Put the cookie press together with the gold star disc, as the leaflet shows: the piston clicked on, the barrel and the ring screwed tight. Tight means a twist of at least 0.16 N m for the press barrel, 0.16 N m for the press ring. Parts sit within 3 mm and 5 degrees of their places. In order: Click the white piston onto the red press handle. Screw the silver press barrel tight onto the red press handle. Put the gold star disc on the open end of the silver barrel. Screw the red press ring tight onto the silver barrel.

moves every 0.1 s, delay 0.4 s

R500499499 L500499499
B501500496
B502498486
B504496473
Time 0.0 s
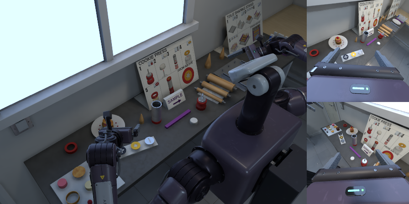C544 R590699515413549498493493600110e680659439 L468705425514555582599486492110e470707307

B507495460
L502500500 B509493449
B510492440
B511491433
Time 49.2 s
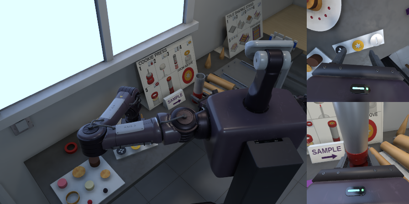C544 R558774546447521582584500554055e659723469 L474766456500600500600500502072e449679389

L501521499
L501517499
L501512499
L501506499
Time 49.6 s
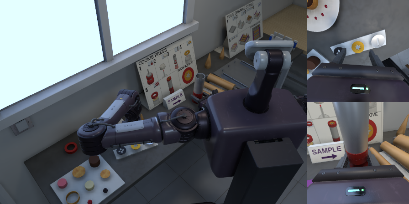C544 R558774546447521582584500554055e659723469 L474771456500600500600500502072e449679390

hold
hold
L501499499500500500469
hold
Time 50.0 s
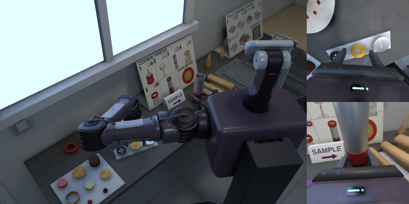C544 R558774546447521582584500554055e659723469 L474778456500600500600500502072e448679393

hold
hold
hold
hold
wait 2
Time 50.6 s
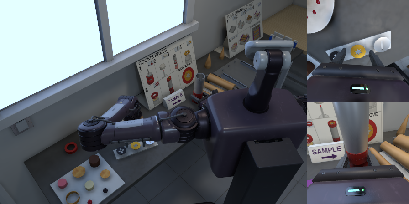C544 R558774546447521582584500554055e659723469 L474779456500600500600500502064e448679393

L501498499
L501492499
L501486500
L501481499
L501478499
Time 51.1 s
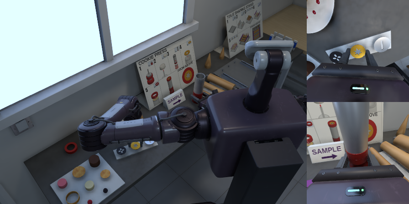C544 R558774546447521582584500554055e659723469 L474778456500600500600500502047e448679393

L501481499
L502486499
L501492499
hold
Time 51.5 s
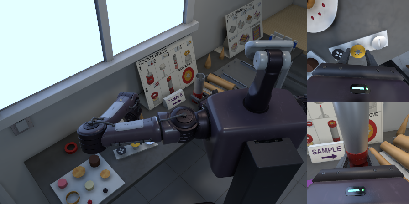C544 R558774546447521582584500554055e659723469 L474771456500600500600500502047e449679390

hold
hold
L506496503501500501500
L511491509503501501500
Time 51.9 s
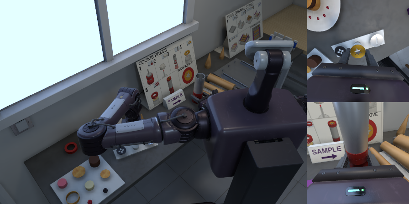C544 R558774546447521582584500554055e659723469 L475767456500600500600500502047e449679390

L517485516505502500500
L523480522506502500500
L529476528508503500500
L533473532509503501500
L534471533510503501500
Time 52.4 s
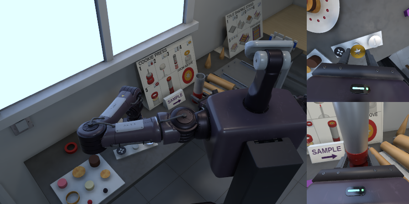C544 R558774546447521582584500554055e659723469 L477765458500600502600500501047e448679391

L534471533510504501500
L533472533509504501500e505483538
L534471533509503501500
L534472533510503501500
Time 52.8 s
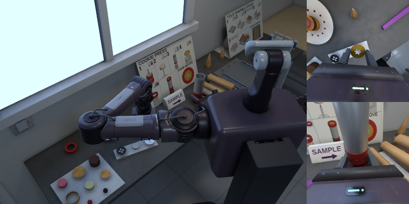C544 R558774546447521582584500554055e659723469 L488756470499599513600501497047e448676402

L535474534510503501500
L536477535509503501500e520475541
L537481535506504501500e526471542
L537485534500504501500e535468544
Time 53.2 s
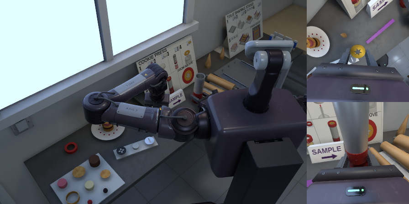C544 R558774546447521582584500554055e659723469 L503743486498596528600504492047e450669418

L538490533493503501500e544467546
L539494533489503501500e549472544
L539497533489503501500e552483541
L539498532489504500500e556486536
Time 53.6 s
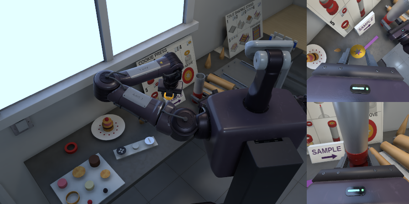C544 R558774546447521582584500554055e659723469 L518733502498592539599507488047e458659436

L539499532489504500500e560491533
L538499533490503500500
L537500531490503500500
L532500527492503500500
